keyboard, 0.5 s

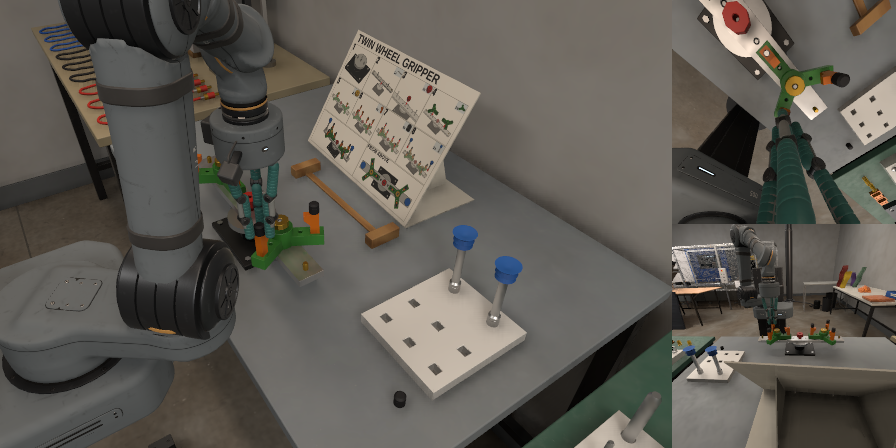R -125 520 643, 0 100 0, 83 0 56, 21. Base. Camera 1523, 0 63 78, 100 0 0

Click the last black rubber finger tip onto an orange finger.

> r10 z6
